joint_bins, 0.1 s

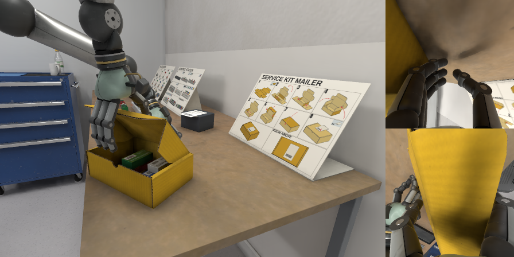R joints 107 9 -120 103 -60 -1 -3, 514 -16 148, 19 1 -98, -98 -9 -19, 111, tips 0 -65 145, 23 63 147, 0 64 147, -23 63 147. L joints 76 11 -110 44 -33 34 -37, 682 -12 40, 5 -65 -76, 100 7 0, 10, tips 0 15 145, 23 -13 147, 0 -13 147, -23 -13 147. Torso joints 787. Base. Camera 235 -429 310, 75 59 -31, 62 -78 3

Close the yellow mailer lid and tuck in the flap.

125 127 126 126 130 122 127 225 128 128 128 128 128 128 128 128 128 128 128 128 128 128 128 128 128 128 128 21 128 128 128 128 128 128 128 128 128 128 128 128 128 128 128 128
